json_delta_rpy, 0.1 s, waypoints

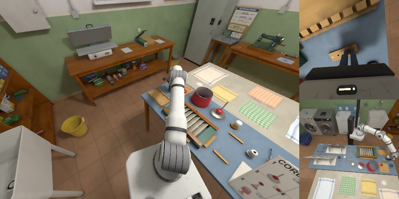R 699 -344 28, 0 0 -100, 100 1 0, 8. Base. Camera -2 125 772, 63 -21 -75, -32 -95 0

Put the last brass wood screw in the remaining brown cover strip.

{"arm": {"position": {"x": -6.0, "y": 2.6, "z": 52.3}, "rotation": {"roll": -0.5, "pitch": 0.1, "yaw": 0.5}, "grip": 0.00}}
